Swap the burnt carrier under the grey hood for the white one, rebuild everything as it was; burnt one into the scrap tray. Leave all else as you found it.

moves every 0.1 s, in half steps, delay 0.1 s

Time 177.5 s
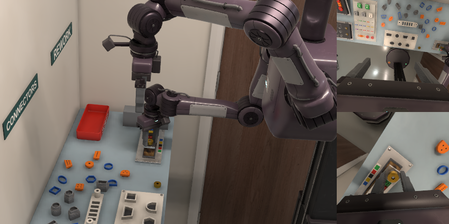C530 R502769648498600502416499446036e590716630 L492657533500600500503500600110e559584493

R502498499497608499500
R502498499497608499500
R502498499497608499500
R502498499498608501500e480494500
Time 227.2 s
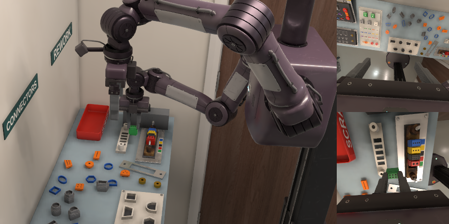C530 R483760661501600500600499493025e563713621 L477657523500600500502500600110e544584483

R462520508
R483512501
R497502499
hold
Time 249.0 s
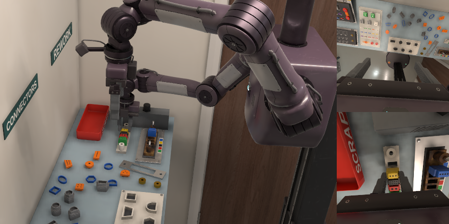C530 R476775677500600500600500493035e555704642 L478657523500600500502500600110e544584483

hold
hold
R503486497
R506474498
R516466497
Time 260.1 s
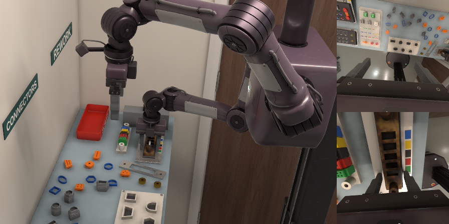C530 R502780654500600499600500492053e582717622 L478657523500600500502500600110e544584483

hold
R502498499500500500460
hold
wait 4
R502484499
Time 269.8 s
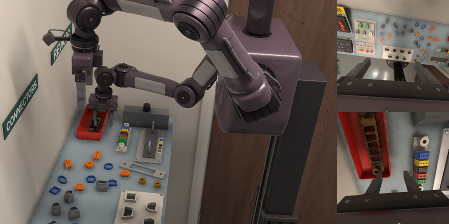C530 R454768675500600500600500493052e536709645 L456657536500600500502500600110e523584496

R504498498 B485501500
B470502500
B456504500
B448504501
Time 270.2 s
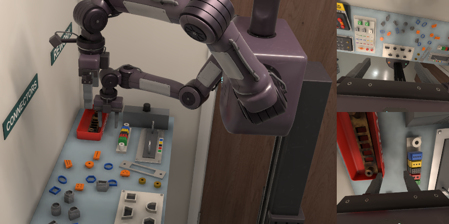C530 R462769674500600500600500493052e543709644 L463658535501600500502500600110e529584495

B446504501
B450504500
B460503500
B474502500
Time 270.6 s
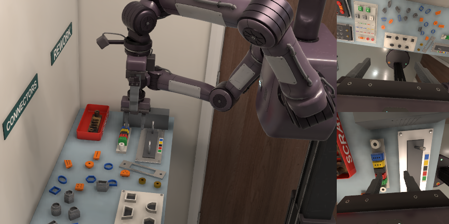C530 R488767671499600500600501493052e566709642 L491656532499600500502500600110e553584493

hold
hold
hold
hold
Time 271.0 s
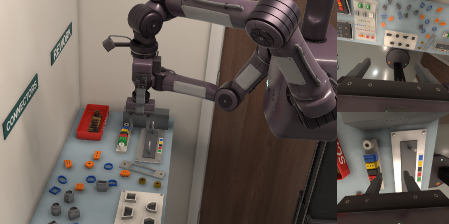C530 R490768671500600500600500493052e572709642 L491658532500600500502500600110e558584493

hold
hold
hold
hold
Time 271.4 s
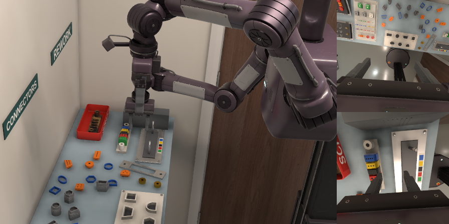C530 R491768671499600500600501493052e572709641 L493657532500600500502500600110e559584492

hold
hold
R487494501
R472488501500500500500
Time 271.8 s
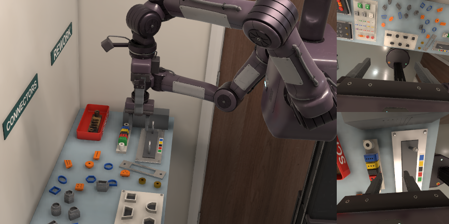C530 R490768671500600500600500493052e572709641 L491658532500600500502500600110e558584493

R455490502
R445498504 L506498498
R451506503
R465508504
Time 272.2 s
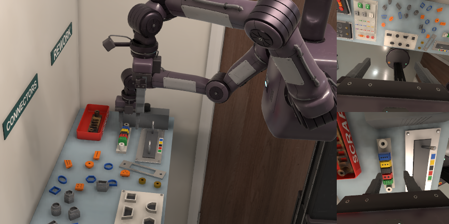C530 R479767672500600500600500493052e563703646 L492657532500600500502500600110e559584492

R484504503
hold
hold
R505496496
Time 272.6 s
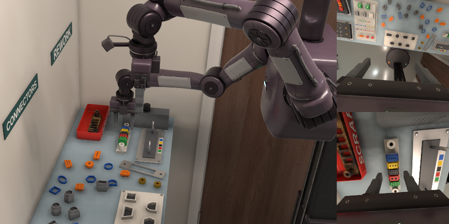C530 R475769673500600500600500493052e559699649 L492657532500600500502500600110e559584492

hold
hold
R501498497
R501498497
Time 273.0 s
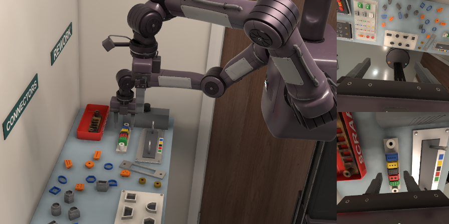C530 R475769673500600500600500493052e559699648 L492657532500600500502500600110e559584492

hold
hold
R506524498
R506552498500502500500
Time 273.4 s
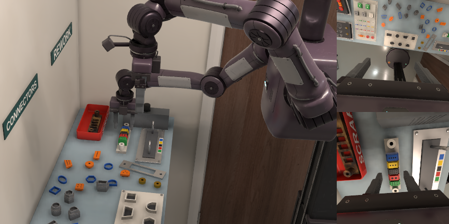C530 R475770673500600500600500493052e559699648 L492657532500600500502500600110e559584492

R504556498
R502546499
R504534498
R504520498
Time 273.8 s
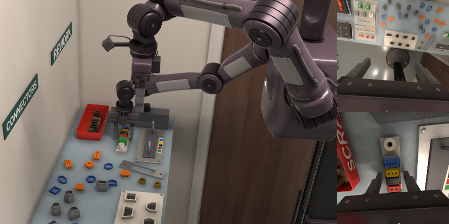C530 R475782673500600500600500492052e556696650 L492657532500600500502500600110e559584492

R505508496
hold
hold
R504496498500500500460
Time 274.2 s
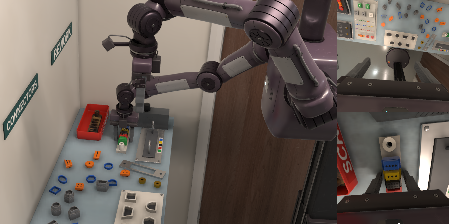C530 R476784673500600500600500492052e555695650 L492657532500600500502500600110e559584492

R504496498500500500460
R504496498500500500460
hold
R505496496500500500460
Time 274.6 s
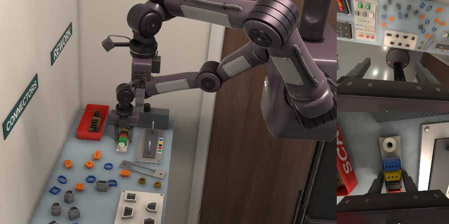C530 R476784673500600500600500492040e555694650 L492657532500600500502500600110e559584492

R505494496500500500490
R505494496501500502490
R504496498501500502490
hold
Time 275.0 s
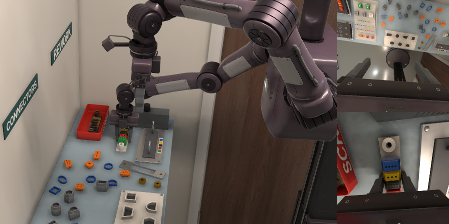C530 R476784673500600500600500492040e555695650 L492657532500600500502500600110e559584492

hold
hold
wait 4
R506494498
hold
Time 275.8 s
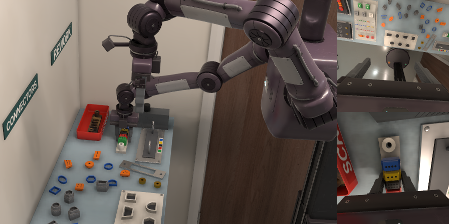C530 R476784673500600500600500492040e555695650 L492657532500600500502500600110e559584492

R506494498
hold
hold
R503478497
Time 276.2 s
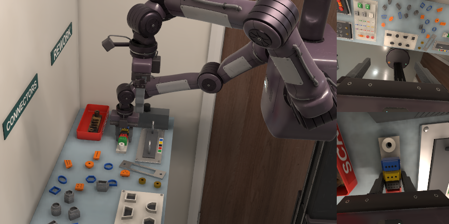C530 R476784673500600500600500492040e556695650 L492657532500600500502500600110e559584492

R503458497
R505444496
R507436495
R515440494
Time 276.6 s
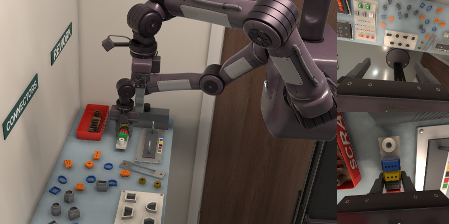C530 R476777673500600500600500492040e558698650 L492657532500600500502500600110e559584492

R528450490
R555458485
R577464482
R589476479
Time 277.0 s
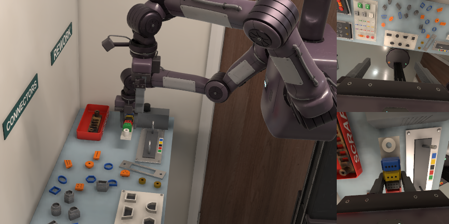C530 R484765671499600500600501492040e568707642 L492657532500600500502500600110e559584492

R591486478
R575496483
R555504487499502498500
R529506492
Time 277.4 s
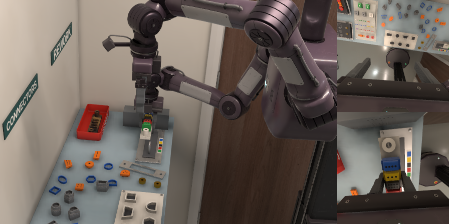C530 R500763668499600500600501492040e577713632 L492657532500600500502500600110e559584492

hold
hold
R501496497
hold
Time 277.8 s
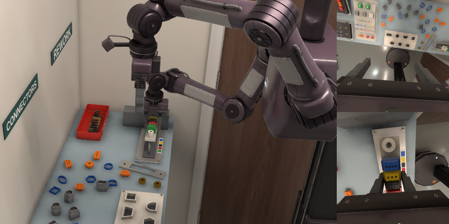C530 R504764667500600500600500491040e579714629 L492657532500600500502500600110e559584493

R503500497500498500500
R501504497
R499506498
R499506498
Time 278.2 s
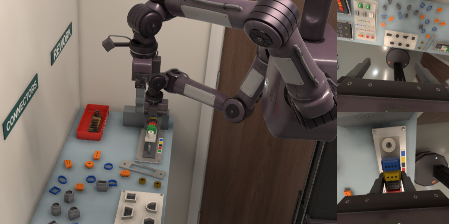C530 R504765667501600500600499492040e579714630 L492657532500600500502500600110e559584492

R501506497
R504504498
R504500498
hold
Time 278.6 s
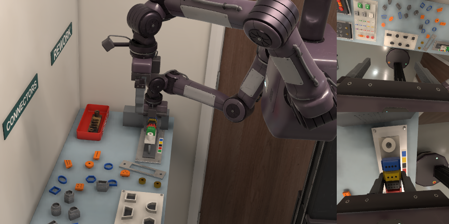C530 R503767666500600500600500492040e580714631 L492657532500600500502500600110e559584492

hold
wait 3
R500498500
hold
hold
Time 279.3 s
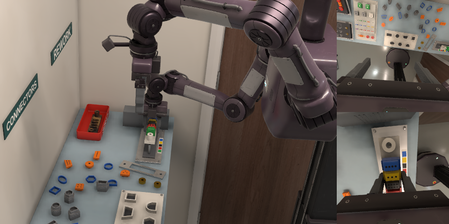C530 R503767667500600500600500492040e580714632 L492657532500600500502500600110e559584492

hold
R504504498
R504512498
R504512498
R503508497
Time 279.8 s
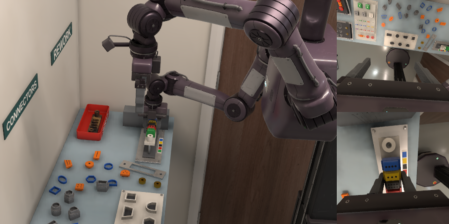C530 R503769667500600500600500492040e581714633 L492657532500600500502500600110e559584492

R504508498
R504506498
hold
R501498497
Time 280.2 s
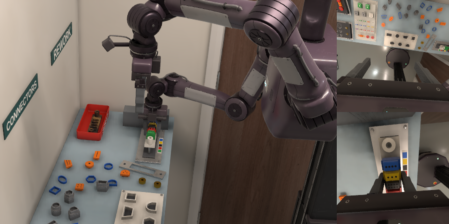C530 R504771667500600500600500492040e582714634 L492657532500600500502500600110e559584492

hold
R502496499
R502500499
R502524499
R503546497e514498529
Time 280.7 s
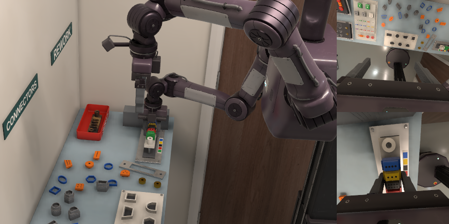C530 R503772667500600500600500492040e582714635 L492657532500600500502500600110e559584492

R504540498e512498523
R503522501
R502508499
hold
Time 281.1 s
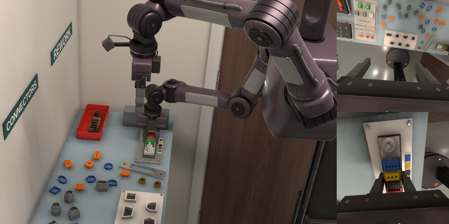C530 R503781667500600500600500492040e584714640 L492657532500600500502500600110e559584492

hold
hold
R504496498500500500513
hold
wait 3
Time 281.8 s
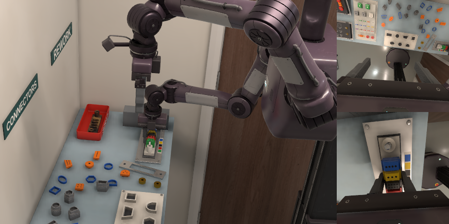C530 R504781667500600500600500492045e585714640 L492657532500600500502500600110e559584492

hold
hold
hold
R502480499
R502460499
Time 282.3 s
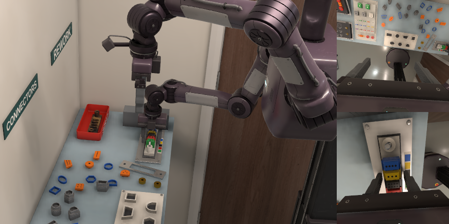C530 R504780667501600500600499492053e585714640 L492657532500600500502500600110e559584492

R501446497
R502440495500498500504
R499448483500486500500
R497462467500468500500
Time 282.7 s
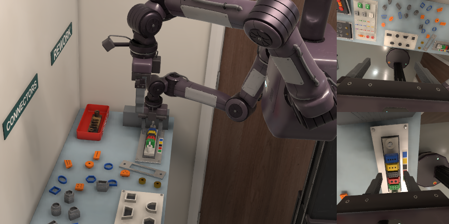C530 R503768666500600500600500494053e582714633 L492657532500600500502500600110e559584492

R494474446500452500500
R491484428500440500500
R489492418500436500500
R489498418500436500500
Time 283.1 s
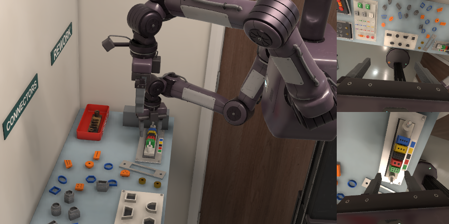C530 R501764653500600500594500533057e579714626 L492657532500600500502500600110e559584492

R489506420500434500500
R489512420500434500500e497500497
R490518421500436500500e497500508
R491526428498438501500e495498519
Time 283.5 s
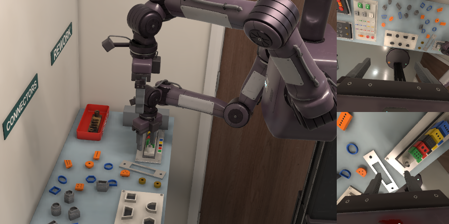C530 R498766635500600501567500575057e578714622 L492657532500600500502500600110e559584492

R492530447498448501500e492496532
R498532470500462500500e490496537
R502520488500480500500
R501506497498494501500
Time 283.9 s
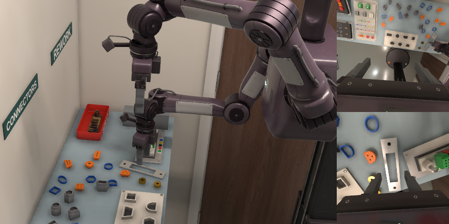C530 R496773625500600501536499593057e578713627 L492657532500600500502500600110e559584492

hold
hold
R503518497
R503538497500502500500
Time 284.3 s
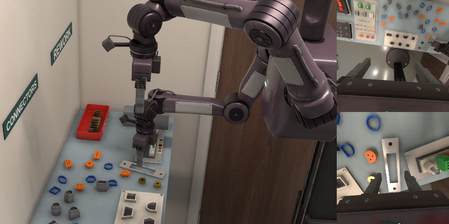C530 R496773625500600500535500593057e578713628 L492657532500600500502500600110e559584492

R503542503
R502534504
R503524501
R504516498
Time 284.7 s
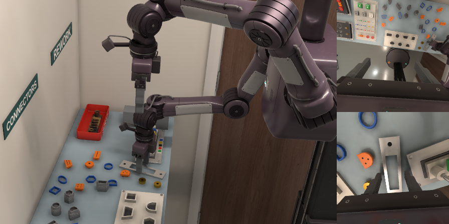C530 R496782625500600500536500593057e577712636 L492657532500600500502500600110e559584492

R503508497
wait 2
R503498501500500500460
R503498501500500500460
R502498499500500500460
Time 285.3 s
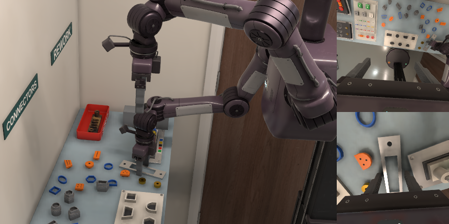C530 R496784625500600500536500593057e577712637 L492657532500600500502500600110e559584492

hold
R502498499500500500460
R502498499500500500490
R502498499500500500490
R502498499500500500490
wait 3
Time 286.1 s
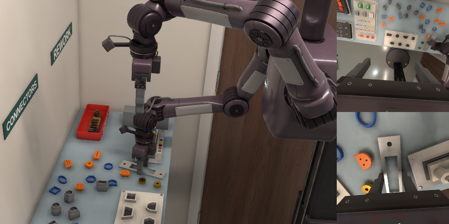C530 R496784625500600500536500593043e577712637 L492657532500600500502500600110e559584492

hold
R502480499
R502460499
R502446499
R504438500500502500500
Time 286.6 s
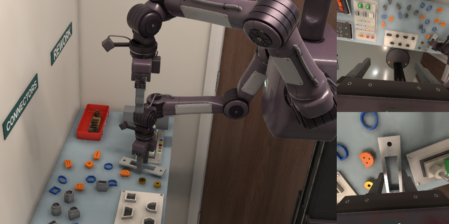C530 R496779625500600500536500593044e577712635 L492657532500600500502500600110e559584492

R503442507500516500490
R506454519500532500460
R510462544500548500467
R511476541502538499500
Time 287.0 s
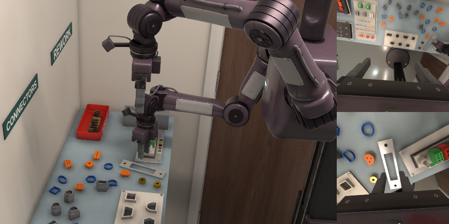C530 R497767628499600499552501586034e577713623 L492657532500600500502500600110e559584492

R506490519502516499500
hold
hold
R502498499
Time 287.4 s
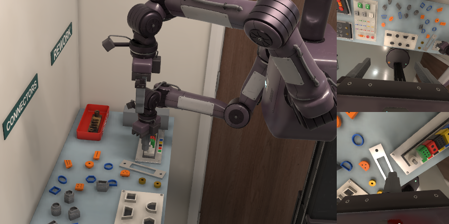C530 R498765632500600500562500578000e578713621 L492657532500600500502500600110e559584492

R502504488500492500540
R498512470500476500540
R496524465500464500540e496500526
R496534471500462500540e496498541
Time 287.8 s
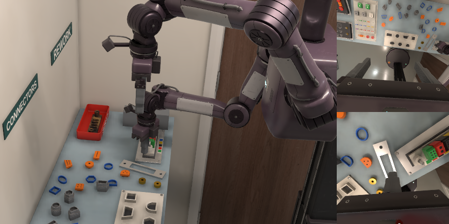C530 R497768628500600500552500585000e578713622 L492657532500600500502500600110e559584492

R500532485500472500540
R500514496498486501540
R502502499498496501531
hold
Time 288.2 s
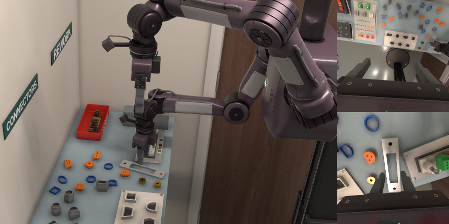C530 R496773625500600500537500593046e578713629 L492657532500600500502500600110e559584492

hold
hold
hold
hold
R502518499
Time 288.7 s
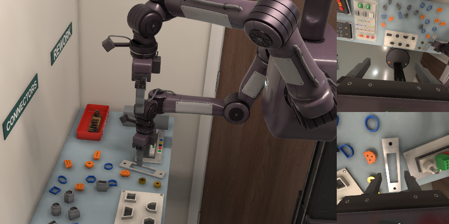C530 R496773625500600500537500593056e578713629 L492657532500600500502500600110e559584492

R502538499
R503542503
R503534501
R502526499
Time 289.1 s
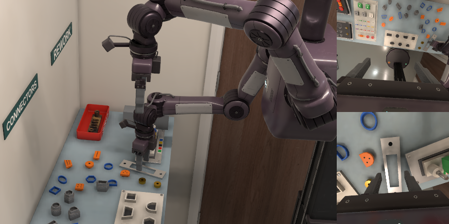C530 R496780625500600500537500593056e578713635 L492657532500600500502500600110e559584492

R503516501
R504506498
hold
R502498499
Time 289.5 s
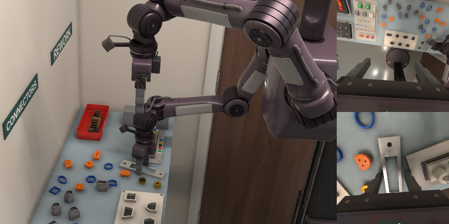C530 R496784625500600500537500593056e577712638 L492657532500600500502500600110e559584492

R503498501500500500460
R503498501500500500460
R502498499500500500460
R502498499500500500460
